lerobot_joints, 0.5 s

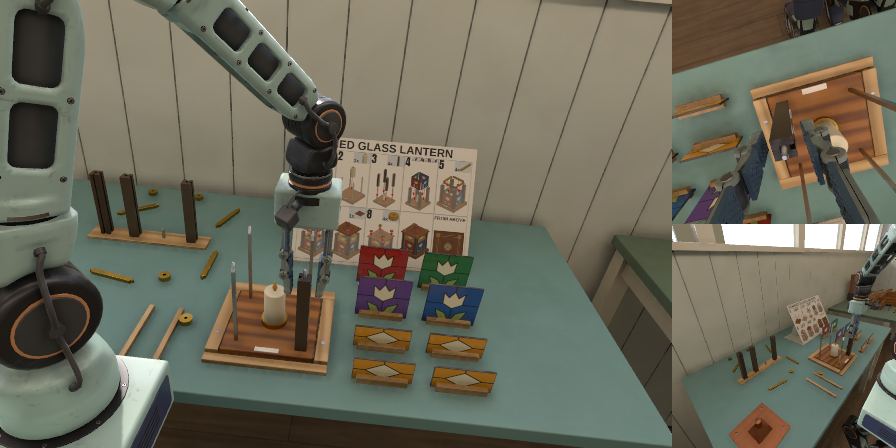R joints 37 8 -9 124 2 47 -47, 290 -261 173, 1 0 -100, 0 100 0, 40. Torso joints 358. Base. Camera -325 -319 657, 86 2 -51, 7 -99 8
{"j1.pos": 37.0, "j2.pos": 8.4, "j3.pos": -9.0, "j4.pos": 124.2, "j5.pos": 2.3, "j6.pos": 47.3, "j7.pos": -47.2, "grip.pos": 29, "t1.pos": 357.7, "forward.pos": 0.0, "left.pos": 0.0, "turn_left.pos": 0.0}

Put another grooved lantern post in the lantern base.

{"j1.pos": 36.4, "j2.pos": 3.2, "j3.pos": -9.2, "j4.pos": 119.3, "j5.pos": 1.2, "j6.pos": 57.5, "j7.pos": -46.3, "grip.pos": 29, "t1.pos": 357.7, "forward.pos": -0.1, "left.pos": -0.2, "turn_left.pos": 0.0}
